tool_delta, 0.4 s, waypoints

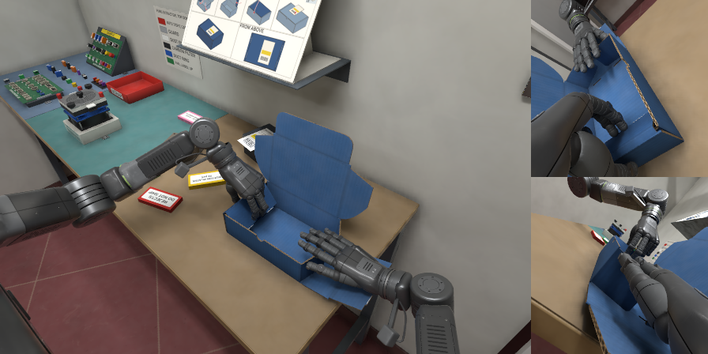R 118 648 421, -40 83 38, -64 -55 54, 31, tips 56 104 74, 26 146 94, 4 153 102, -18 145 98, -39 124 84. L -66 596 587, 7 99 10, -79 0 61, 40, tips 15 -20 125, 23 -74 126, 6 -75 125, -10 -40 66, -21 -39 59. Base. Camera 643, -2 64 77, 100 3 0

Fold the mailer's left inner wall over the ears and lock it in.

R500494509503503501499t500500500i503501496m500500500r500500499l496499498 L500503501511501500496t500498500i501501499m500502500r500500500l500500499 B500500500
